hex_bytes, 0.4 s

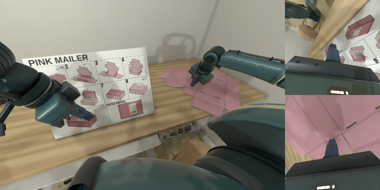R 310 342 478, 4 94 33, 49 27 -83, 0. L -167 242 174, 28 93 24, -64 0 77, 0. Base. Head -25 42. Camera 1183, 0 67 74, 100 0 0

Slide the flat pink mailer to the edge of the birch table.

BFC54D9908AEA09564FF8800800800800800800FEE800800800800800
